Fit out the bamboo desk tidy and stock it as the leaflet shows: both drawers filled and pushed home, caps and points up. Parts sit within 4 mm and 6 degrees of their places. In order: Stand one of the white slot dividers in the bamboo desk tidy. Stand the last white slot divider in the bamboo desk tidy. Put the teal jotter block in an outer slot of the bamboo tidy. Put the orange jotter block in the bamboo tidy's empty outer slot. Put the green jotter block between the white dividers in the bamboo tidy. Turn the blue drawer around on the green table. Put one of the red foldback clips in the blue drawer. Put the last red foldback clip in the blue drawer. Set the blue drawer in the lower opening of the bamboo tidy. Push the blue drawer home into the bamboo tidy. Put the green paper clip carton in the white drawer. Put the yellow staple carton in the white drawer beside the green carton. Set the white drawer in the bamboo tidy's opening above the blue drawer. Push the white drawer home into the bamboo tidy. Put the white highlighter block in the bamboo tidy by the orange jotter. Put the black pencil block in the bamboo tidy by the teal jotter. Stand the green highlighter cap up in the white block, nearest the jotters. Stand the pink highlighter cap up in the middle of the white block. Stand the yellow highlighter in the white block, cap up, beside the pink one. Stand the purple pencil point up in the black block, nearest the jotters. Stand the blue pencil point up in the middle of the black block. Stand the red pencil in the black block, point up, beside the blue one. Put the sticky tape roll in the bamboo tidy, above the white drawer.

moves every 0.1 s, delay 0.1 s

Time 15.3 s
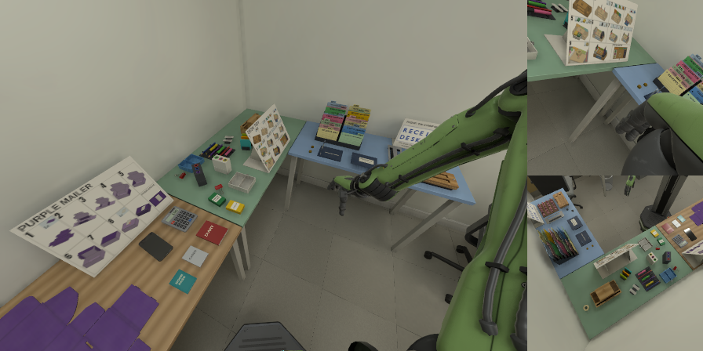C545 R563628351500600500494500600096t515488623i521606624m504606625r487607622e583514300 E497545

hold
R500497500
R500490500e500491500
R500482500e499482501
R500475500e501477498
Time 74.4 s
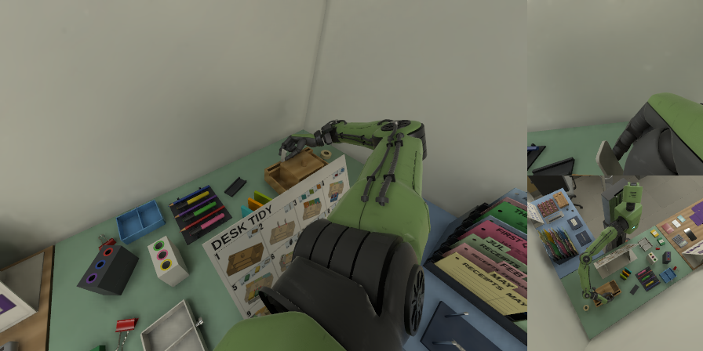C546 R518613392435558451440499580009t514532625i516568626m507544567r490542560e572556332 E451546

R499496500e500496500
R499496500
hold
hold
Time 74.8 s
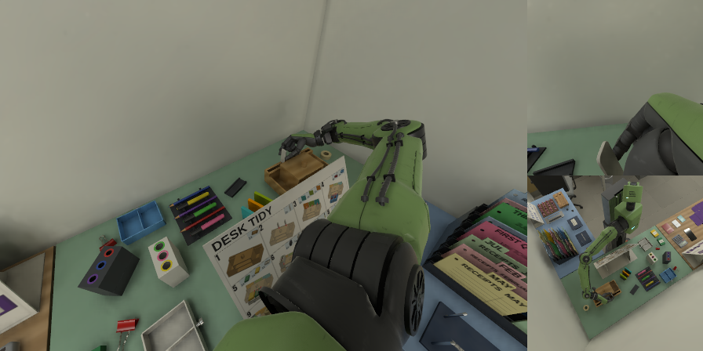C546 R518612392435558451440500580009t514532625i516569626m507544567r490542560e572556332 E451546

hold
R501500500499500499500
hold
R500500500499500499500
hold
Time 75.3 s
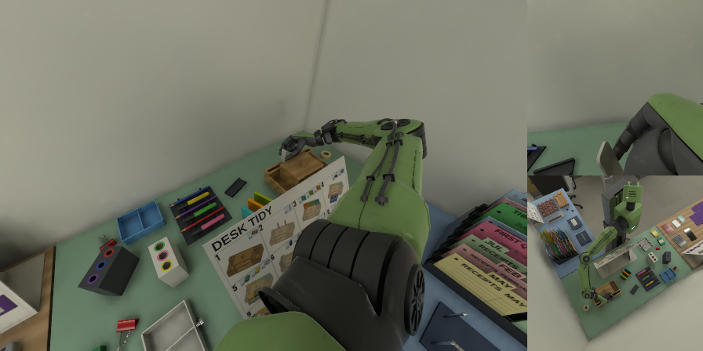C546 R518612392436558451440501580009t514532625i516569626m507544567r490542560e572555332 E451546

hold
R500501500
R500504500e500505500
R500506500500500500500e500507500
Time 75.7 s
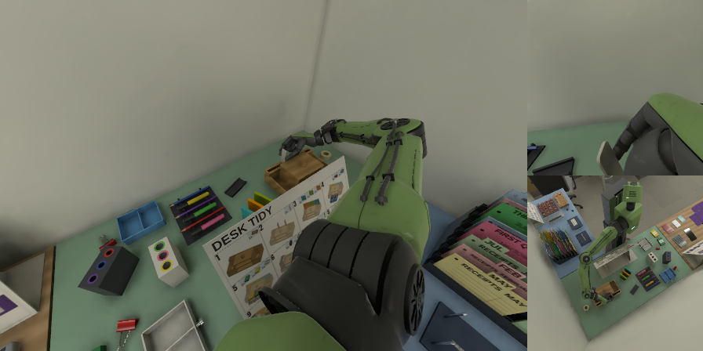C546 R518613392436559451440502580009t514532625i516569626m507544567r490542560e572555332 E451546

R500504501
hold
hold
hold
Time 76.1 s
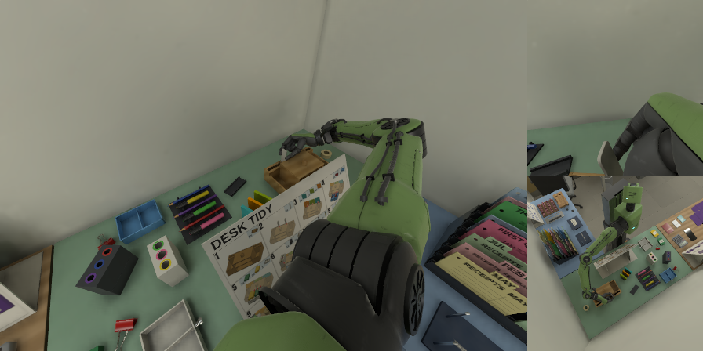C546 R518613392436559451440502580009t514532625i516569626m507544567r490542560e572555332 E451546

hold
R500501500
R500503500e500504500
R500504500e500506500
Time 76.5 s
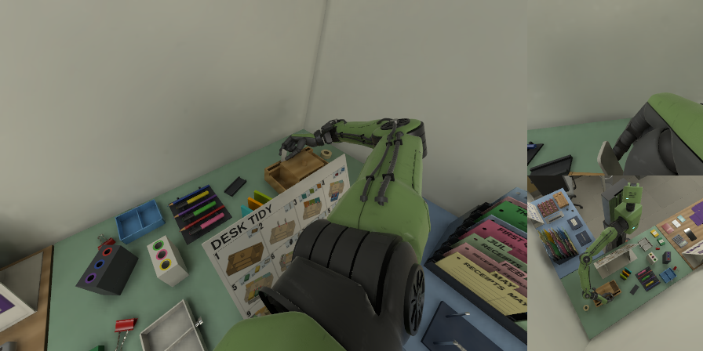C546 R518613392436559451440502580009t514532625i516569626m507544567r490542560e572555332 E451546

R499503500
R499502500
Rt497507498i500494499
Ri501493499
